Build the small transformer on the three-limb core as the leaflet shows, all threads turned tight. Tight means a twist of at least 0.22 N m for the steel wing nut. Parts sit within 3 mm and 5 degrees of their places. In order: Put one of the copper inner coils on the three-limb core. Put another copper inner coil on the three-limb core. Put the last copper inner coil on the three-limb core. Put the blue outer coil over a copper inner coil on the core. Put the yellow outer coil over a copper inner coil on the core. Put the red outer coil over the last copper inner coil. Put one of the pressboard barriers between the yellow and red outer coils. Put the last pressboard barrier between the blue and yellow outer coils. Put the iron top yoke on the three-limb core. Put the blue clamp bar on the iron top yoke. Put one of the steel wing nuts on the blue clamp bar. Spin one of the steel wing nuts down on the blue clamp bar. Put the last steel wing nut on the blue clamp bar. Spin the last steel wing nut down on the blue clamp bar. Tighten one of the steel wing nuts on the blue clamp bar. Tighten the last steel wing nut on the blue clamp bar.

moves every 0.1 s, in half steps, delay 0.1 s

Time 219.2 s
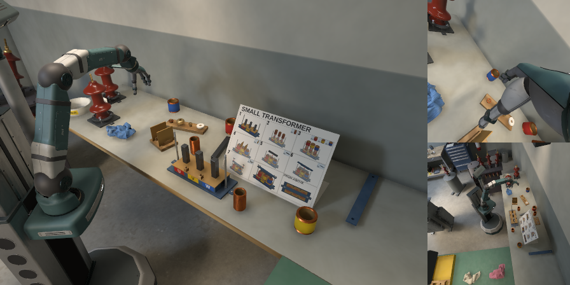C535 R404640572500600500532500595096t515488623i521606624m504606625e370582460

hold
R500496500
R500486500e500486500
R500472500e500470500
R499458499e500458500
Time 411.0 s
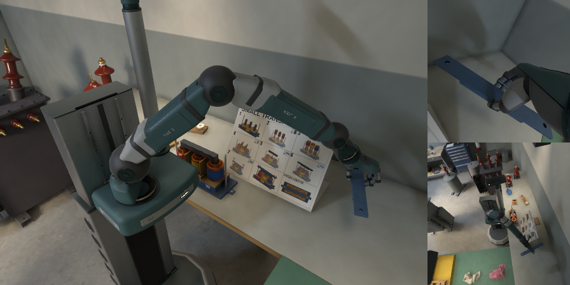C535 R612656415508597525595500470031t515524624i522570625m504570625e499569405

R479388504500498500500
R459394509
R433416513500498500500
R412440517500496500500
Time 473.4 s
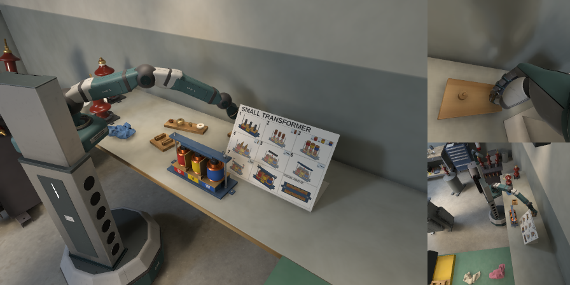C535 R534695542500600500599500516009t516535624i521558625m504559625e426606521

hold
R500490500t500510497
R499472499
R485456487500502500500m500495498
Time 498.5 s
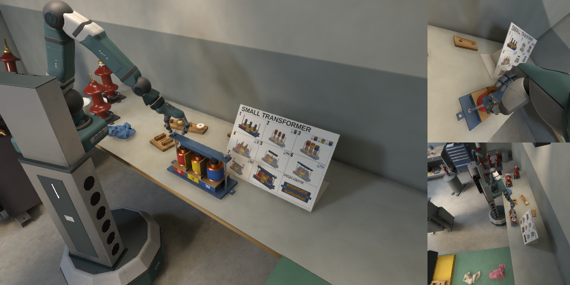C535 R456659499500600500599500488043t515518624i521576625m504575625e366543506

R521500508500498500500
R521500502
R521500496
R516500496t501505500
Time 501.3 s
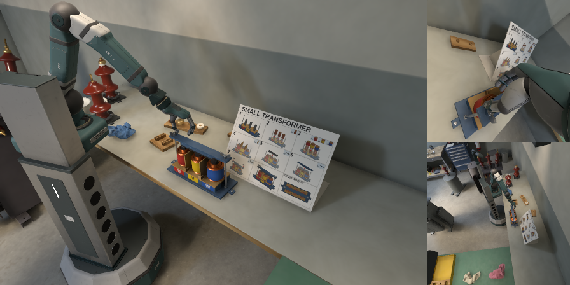C535 R461659498499600500599501487043t522518625i521576625m504575625e371544505

Rt483517496
hold
R509500495t480517496
R509500495t479517495
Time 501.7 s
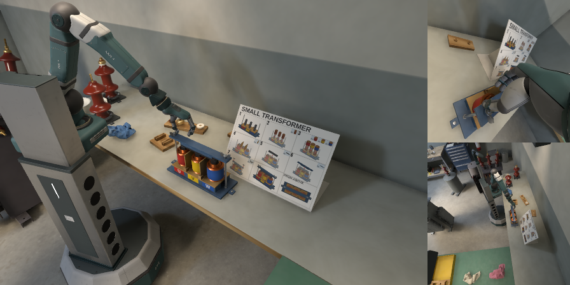C535 R461659497499600501599501485043t525517625i521576625m504575625e371545505

R509500495t476518495
R509500492t475518494
R507500488499498499500t474518494
hold
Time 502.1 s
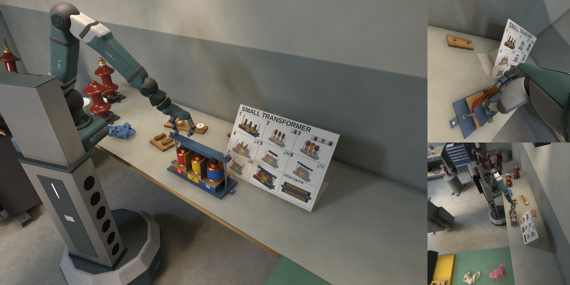C535 R461660496499600501599501484043t528517624i521576625m504575625e371545504

hold
R507498493497496497500
Rt470518494
hold
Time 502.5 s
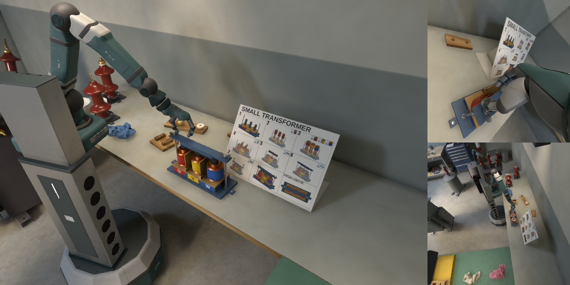C535 R461660495499600501599501483043t530517624i521576625m504575625e371545504

R509500497t469518495
R508500506499494499500t465519494
R505498517499490499500t469518495
R505500526499488499500t469518495
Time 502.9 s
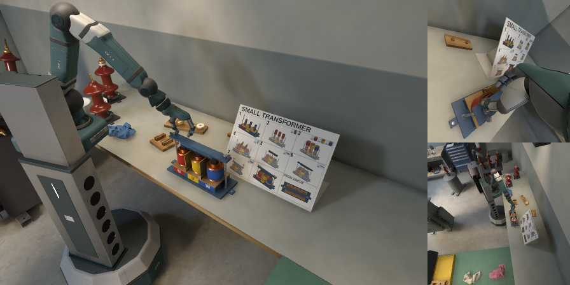C535 R461660496500600502599501483043t528518624i521576625m504575625e371544504

R503498530499488499500t470517494
R505482526497490500500t472516494
R509460519496490498500t477514494
R529470528492482497500t481512494
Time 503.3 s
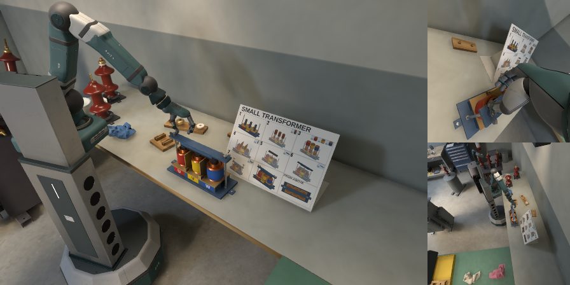C535 R461658500499600501599501488038t512523624i521576625m504575625e370544505

R552500544487470495500t485510495
R563536561485464495500t506495502
R563546567483464494500t516487505
R559546568483464494500t517487505
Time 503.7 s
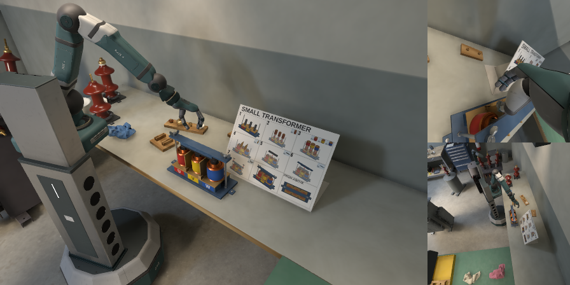C535 R473661510504599491599497512034t504527622i521576625m504575625e379547508

R559546568483464494500t511492503
R559546571485464492500t505496501
R556546574483466491500
R553546577483466491500
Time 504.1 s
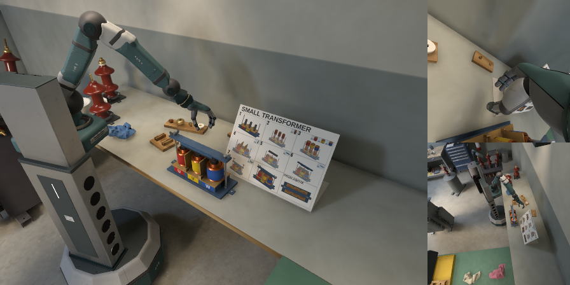C535 R485670524512597481593496537042t514519624i521576625m504575625e393556513

R553548580483466491500
R550548582485466490500
R548548586483466488500
R544548591483466488500
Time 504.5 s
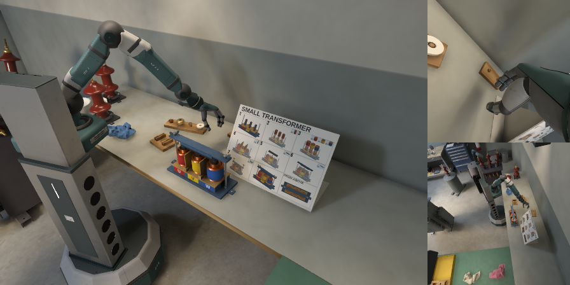C535 R495679537522594474583496556042t515518624i521576625m504575625e402563519

R542548592483466488500
R538548593483468488500
R535546593485468487500
R529540580488474490500
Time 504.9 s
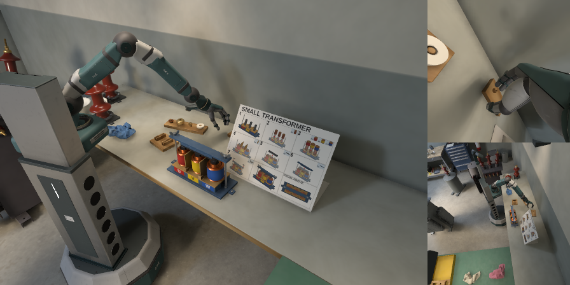C535 R505688556536589470566498575042t515518624i521576625m504575625e410575528

R519528559490480493500
R509514533
R502504514500496497500
hold
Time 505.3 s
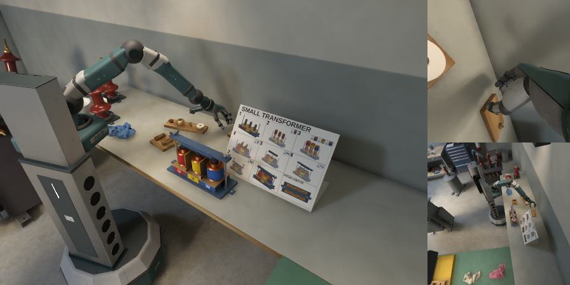C535 R509693566543585470557500582042t515518624i521576625m504575625e414584534

hold
R499500501500500500500
hold
R500500500
R504512496
R513526491500502500500
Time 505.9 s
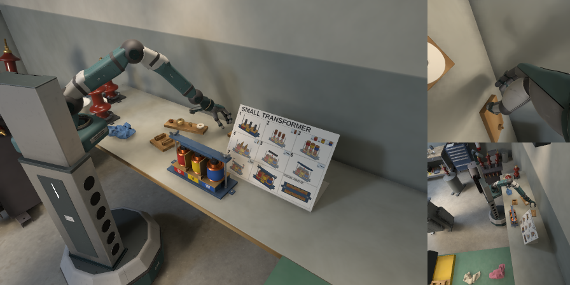C535 R509693566544585470557500582042t515518624i521576625m504575625e414584534

R519536485
R526534481499502499500
R532524476497502497500
R539510472496502493500
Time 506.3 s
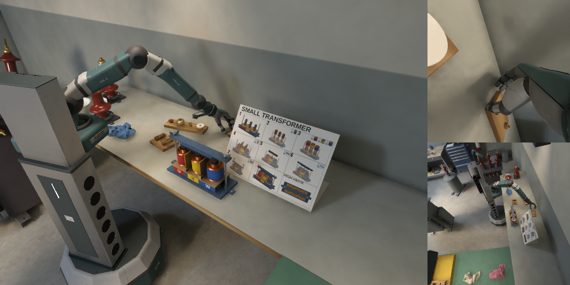C535 R513700563543585469558500581042t515518624i521576625m504575625e418590534

R542502469495500491500
R544500467495500491500
R544500467496500493500
R544500467496502493500
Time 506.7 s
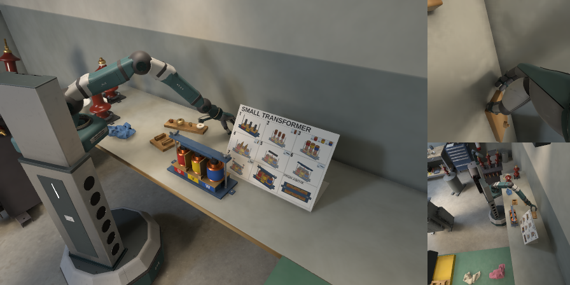C535 R523701555548581465559500581042t515518624i521576625m504575625e421596530

R542500469495500491500
R542500469495500491500
R544502467495500491500
R544500467495500491500
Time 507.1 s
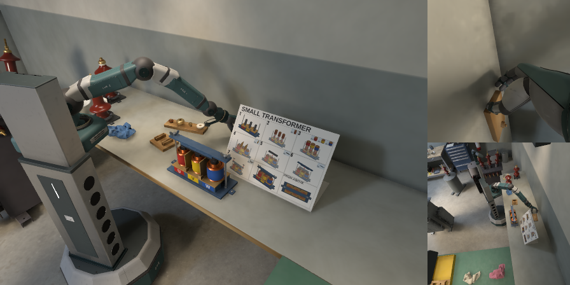C535 R531701549551577463559500581042t515518624i521576625m504575625e423600528

R542502469493500493500
R542500469495500494500
R539500472495500494500
R535500476496500493500
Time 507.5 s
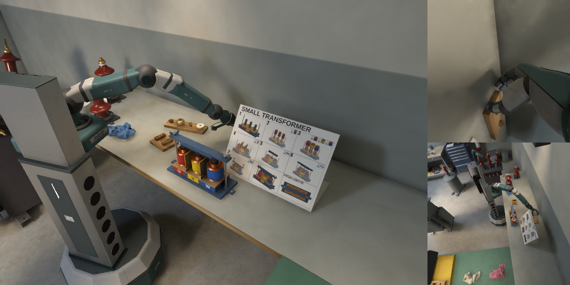C535 R540701543555573459559500581042t515518624i521576625m504575625e426607525

R522500482
hold
hold
hold
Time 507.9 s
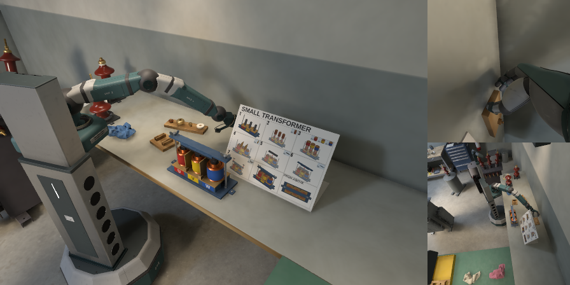C535 R544701540557571458559500580042t515518624i521576625m504575625e427612524

R490486510500498500500
R478466518500496500500
R470436523500496500500
R472412520500496500500
